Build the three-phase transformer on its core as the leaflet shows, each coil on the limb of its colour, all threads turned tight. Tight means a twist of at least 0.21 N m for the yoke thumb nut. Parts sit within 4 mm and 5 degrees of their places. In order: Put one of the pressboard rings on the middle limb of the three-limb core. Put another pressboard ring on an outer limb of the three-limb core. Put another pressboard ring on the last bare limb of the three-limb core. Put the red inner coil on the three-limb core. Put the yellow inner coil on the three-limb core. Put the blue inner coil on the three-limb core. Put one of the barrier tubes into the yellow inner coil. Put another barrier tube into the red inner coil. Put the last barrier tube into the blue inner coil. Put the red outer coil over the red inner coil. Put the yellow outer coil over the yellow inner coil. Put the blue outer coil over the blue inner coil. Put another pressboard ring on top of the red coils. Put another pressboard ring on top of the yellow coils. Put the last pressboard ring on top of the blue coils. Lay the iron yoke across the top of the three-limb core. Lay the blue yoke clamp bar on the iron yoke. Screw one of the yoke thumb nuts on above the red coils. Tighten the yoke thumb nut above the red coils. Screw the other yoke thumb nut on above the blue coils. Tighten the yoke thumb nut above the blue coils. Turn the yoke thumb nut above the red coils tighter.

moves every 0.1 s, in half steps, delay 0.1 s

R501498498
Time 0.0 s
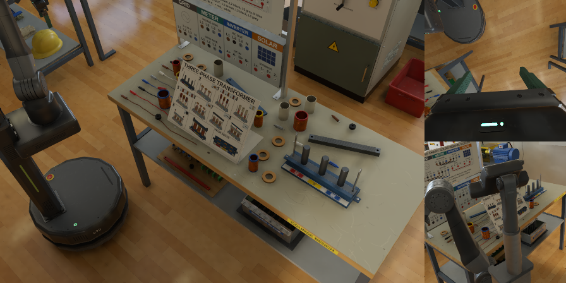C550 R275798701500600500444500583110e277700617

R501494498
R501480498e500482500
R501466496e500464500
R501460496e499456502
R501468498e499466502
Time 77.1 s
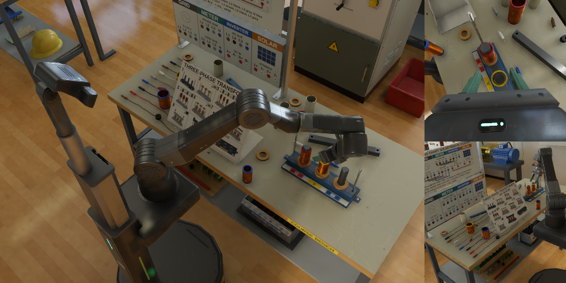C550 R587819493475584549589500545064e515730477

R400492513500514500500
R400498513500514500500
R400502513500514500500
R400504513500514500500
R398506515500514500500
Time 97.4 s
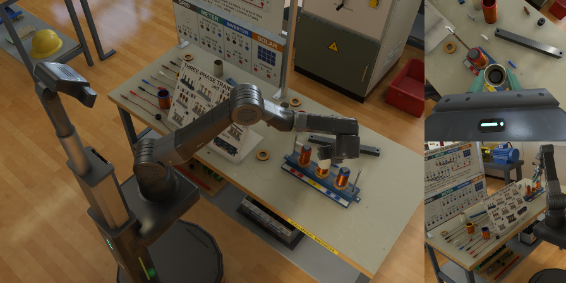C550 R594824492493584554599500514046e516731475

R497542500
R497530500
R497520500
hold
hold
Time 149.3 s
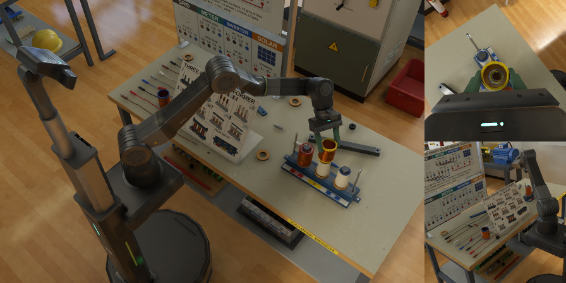C550 R594810489517584448405500468059e497732513

R497530500
R497540500
R497552500
R497558500
R496550501
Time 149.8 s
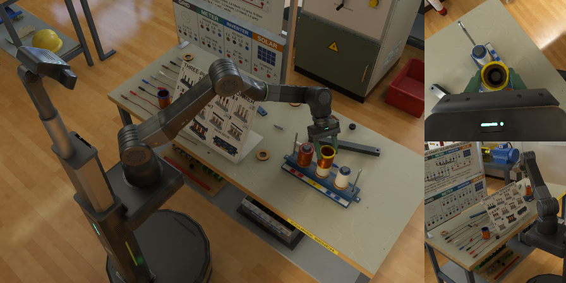C550 R594823489517584448405500468059e501737513

R496538501
R496526501
R497516500
R496506498
hold
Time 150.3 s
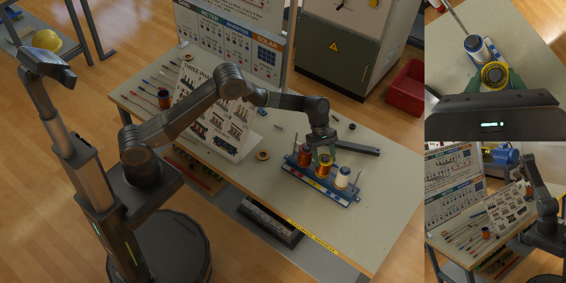C550 R594832489517584448405500468059e503741514

R497496500
hold
R497498500500500500510
R497496500501500499509
hold
hold
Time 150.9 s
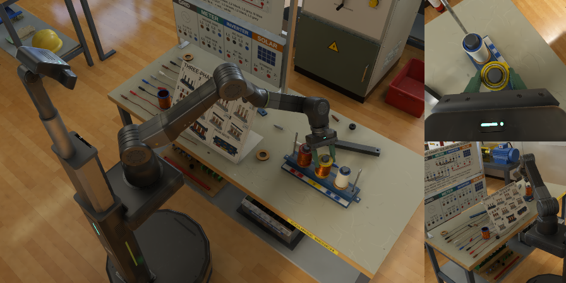C550 R594832488518584449405500468067e502740513

R497496500
R497476500
R494452503500500500514
R483440511
R467444521
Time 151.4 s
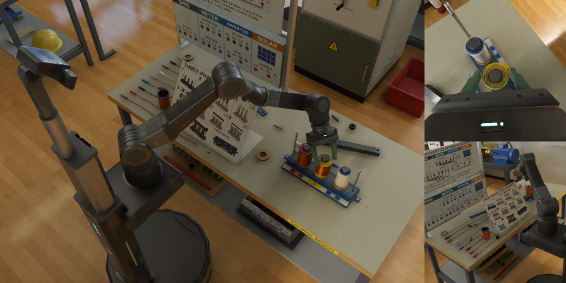C550 R594826489518584449405500468070e500736513

R447454537503502500500
R430462551504504502500
R418472562504506502500
R417484569501506501500
R423498579501506501500
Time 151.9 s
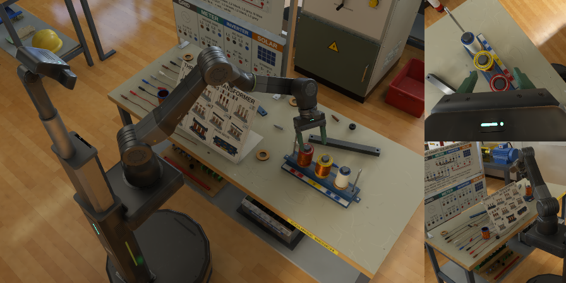C550 R578816502516585450404501471082e486722519

R432510588500508500500
R440518594499508501500
R446520596499508501500
R447520595500508500500
R443516594499506499500
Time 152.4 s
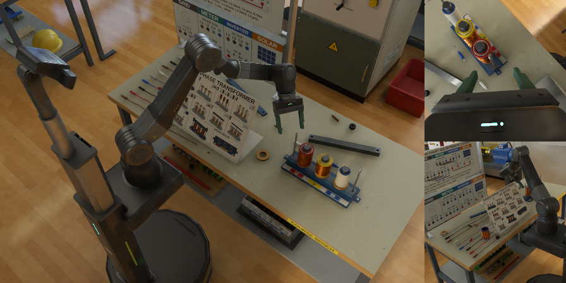C550 R561819526512585448403500477082e480721532

R436512589497506500500
R429506585
R423502582499502501500
R419500578500500500500
R418502576500498500500
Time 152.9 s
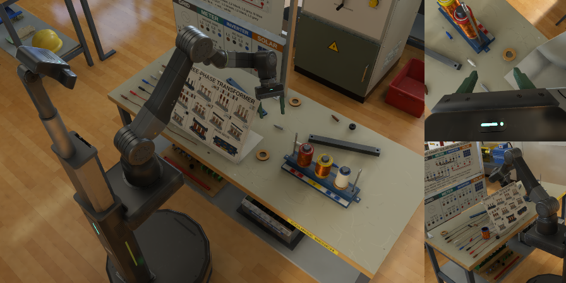C550 R543822550511584446402500481082e470721545

R416502575
R415502573500498500500
R416500572500496500500
R416500572500496500500
R415500570499496501500
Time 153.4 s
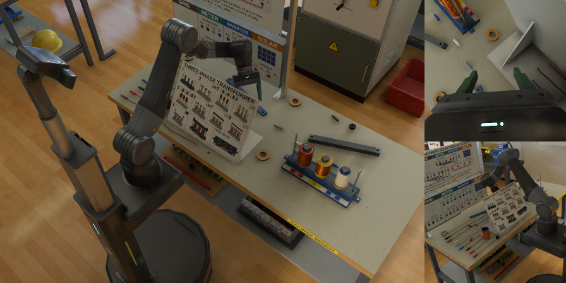C550 R521822571513583446403501478082e456719554

R415500570499496501500
R415498570500496500500
R415498568500496500500
R415498568499496501500
R415498568499496501500
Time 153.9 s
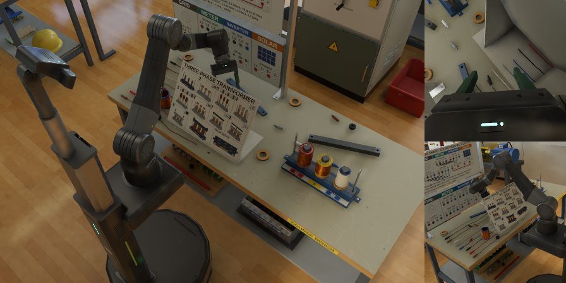C550 R498822590516583446404501474082e443720563

R412498567497496500500
R410500562497496500500
R407504553500494500500
R402504539500494500500
R396506528500494500500
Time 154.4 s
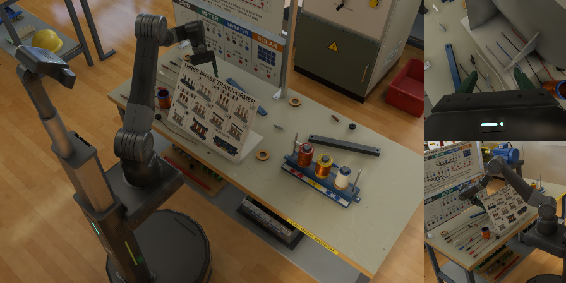C550 R474823607519581445405501469082e429723571

R394508516500492500500
R394510505501490501500
R393514495503488503500
R393516489503488503500
R397516485503488503500
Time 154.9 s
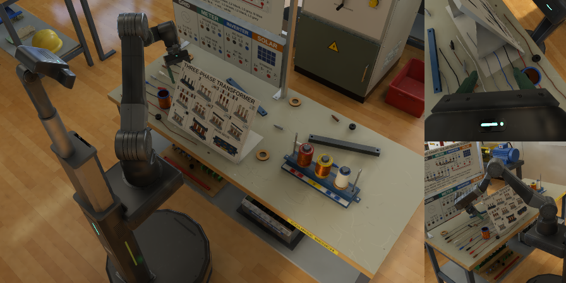C550 R445826610523582447408501460082e412721570

R406516485506488503500
R427514487504490502500
R451510489503494503500
R476504495
hold
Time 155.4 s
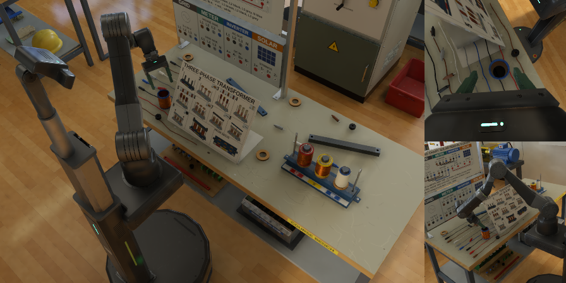C550 R425830608527584452412501452082e402719568

hold
hold
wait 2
R502500496
R503500494
hold
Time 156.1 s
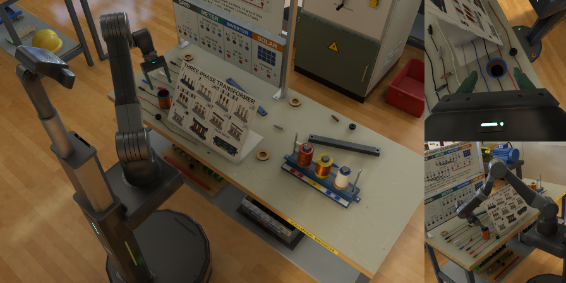C550 R425830608526584452412500453082e402719568

hold
hold
R503516489
R508534479
R509544475
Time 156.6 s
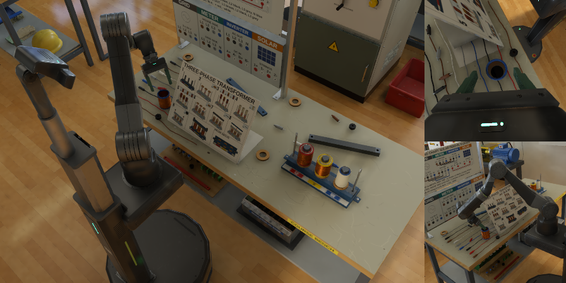C550 R425834606526584452412500453082e402720569

R509546478
R505540485
R502530493
R500516497500500500500
R500504497
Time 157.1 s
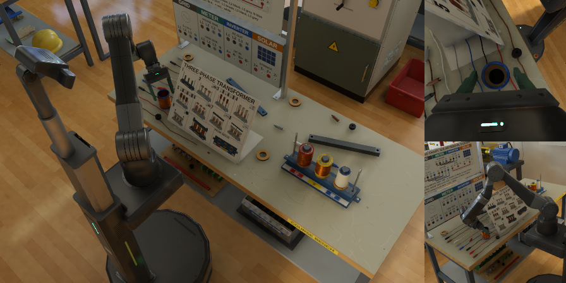C550 R427844603526584452412500453082e402723572

hold
R500498497500500500464
hold
hold
hold
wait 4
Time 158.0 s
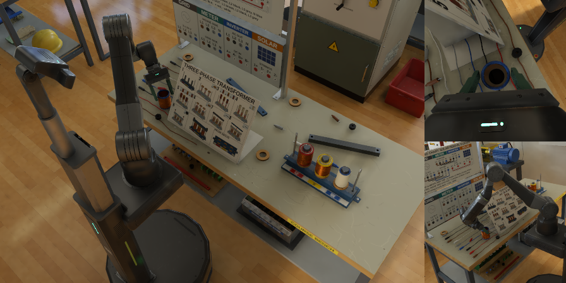C550 R427844603526583452412500453059e402724572

hold
hold
R510478499
R524458505497502500500
R548446512496504498500
R572444520494506497500
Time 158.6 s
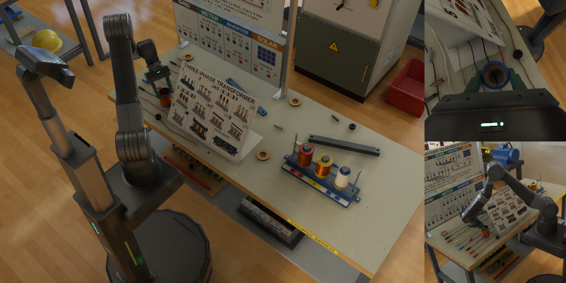C550 R430838604526583450411500453059e406721571

R587444524494506497500
R594448526494506497500
R600458520497506497500
R606466512
R608472499500504500500
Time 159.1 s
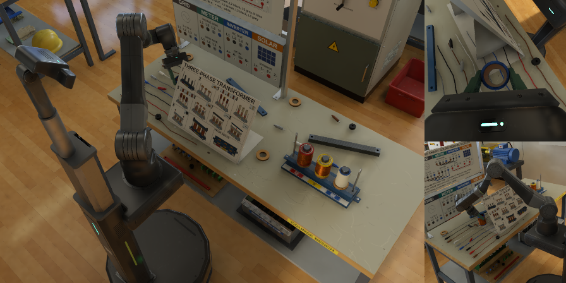C550 R455826610524580446409500459059e421723572

R608478488503504500500
R605486474506500500500
R603490460507498502500
R597490448506496503500
R595490440504496502500
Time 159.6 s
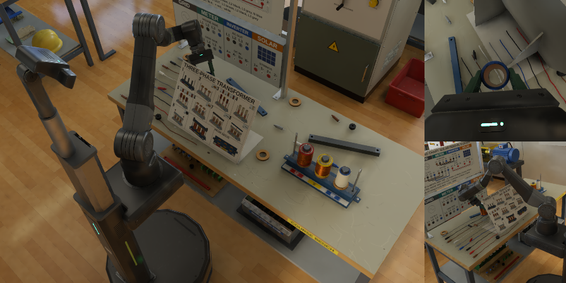C550 R484822604522583448408500460059e436721566

R589490434504496502500
R589488431504496502500
R586488428504494502500
R586486428504494502500
R585486430503494500500
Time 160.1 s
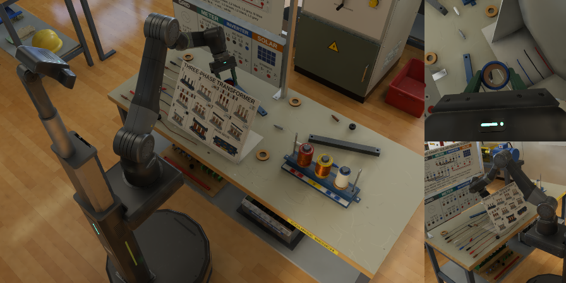C550 R508820586523585453410499456059e448716555

R585486430503494500500
R585486430503494500500
R585486430503494500500
R585486430503494500500
R585484430501494501500
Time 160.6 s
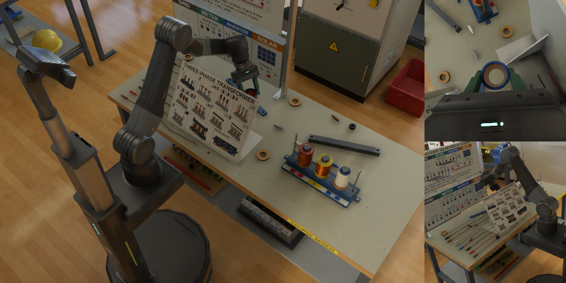C550 R532817567524587456413500451059e459714545

R585482430500494500500
R584482428500492500500
R581478428501492499500
R579476427501492499500
R579474427499490499500
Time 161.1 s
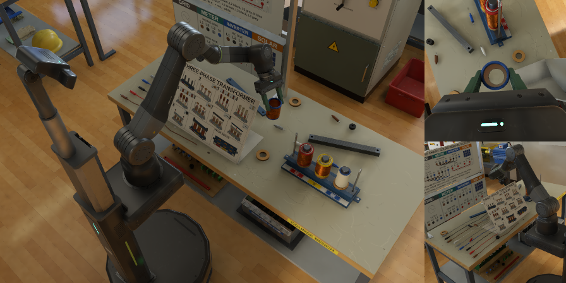C550 R555813548526587459416500446059e470715535

R579472427499490499500
R578470425499490499500
R577470424497490497500
R575472422497488497500
R571474421497488497500
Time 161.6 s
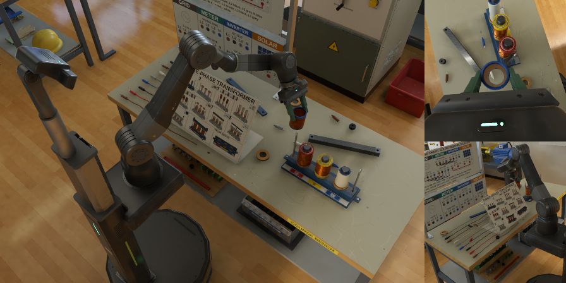C550 R577807527530587460422499438059e480718525

R567474417499488496500
R565476415499486496500
R563480412497484497500
R561484411497482497500
R559490408497480497500
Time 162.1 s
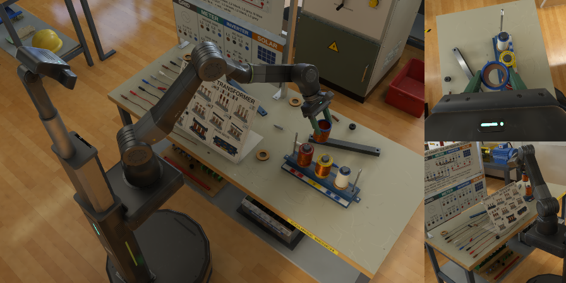C550 R596802503537585463430500428059e488722513

R556496408496480496500
R550506411499480496500
R543516417500480497500
R531520437499484499500
R518518461499488499500
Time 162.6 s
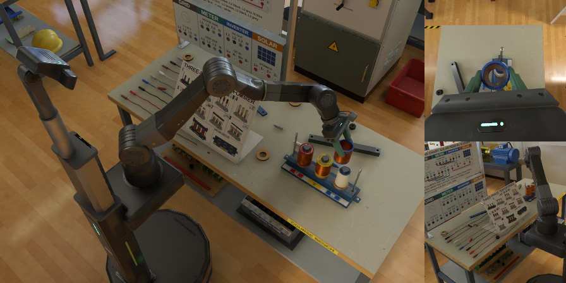C550 R610804479545584470445500417059e496729501

R506506483
hold
hold
hold
hold
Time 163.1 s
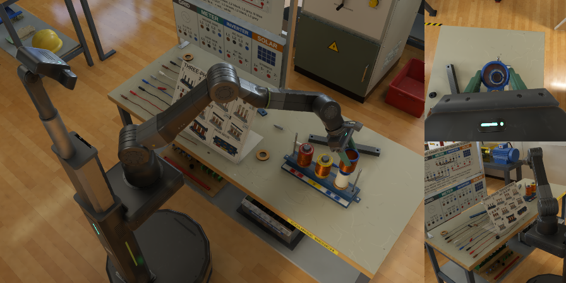C550 R612807475547584471448500415059e497729500

hold
R494496503
R493496504
hold
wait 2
R496508498
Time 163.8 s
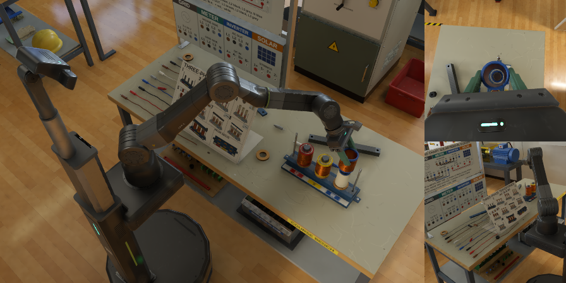C550 R612807476547584471448500415059e497729500

R496522496
R496526496
R496524498
R494530500
R496540501
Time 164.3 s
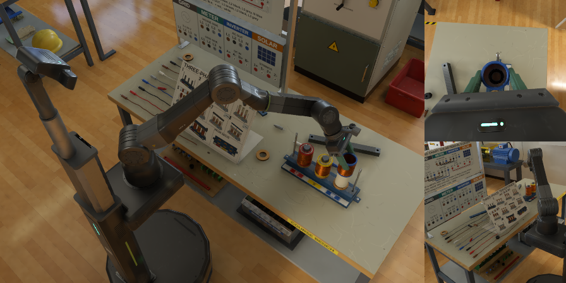C550 R611815475547584471448500415059e499731500

R497552500
R497558500
R497550500
R496538501
R494526500
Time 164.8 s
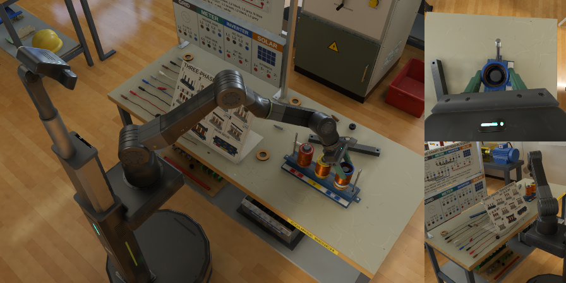C550 R612829475547584471448500415059e503737500

R494516500
R497506500
hold
hold
R497496500501500499510
R497496500501500499509
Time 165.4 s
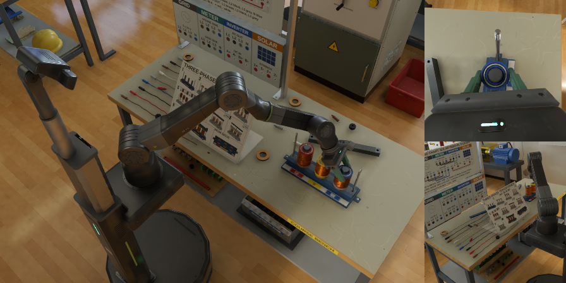C550 R611832475547584472448500415059e503739500

R497496500500500500500
hold
hold
hold
R497494500
R497474500
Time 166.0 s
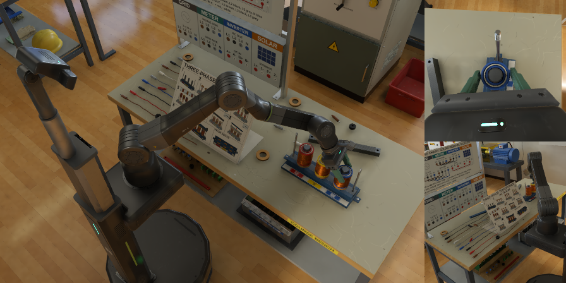C550 R611832475547584472448500415068e503739500

R496446498500500500512
R494416500
R497398500
R497388500
R497388500
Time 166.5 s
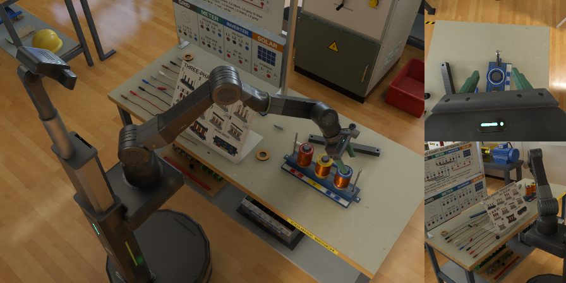C550 R611807475547584472448500415080e497730500

R497386500
R497386500
R493388504
R486392511500498500500
R470408535500492500500
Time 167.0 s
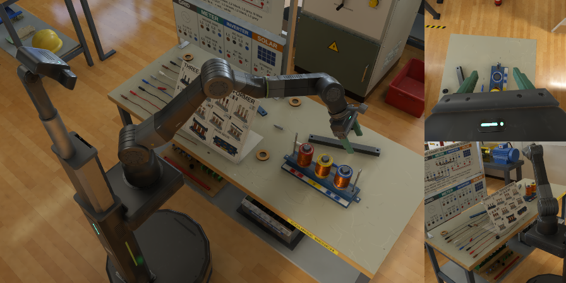C550 R610780477547584472449500414080e491723500

R452430560500488500500
R438460576500486500500
R432486585500484500500
R432506588500484500500
R432516588500484500500
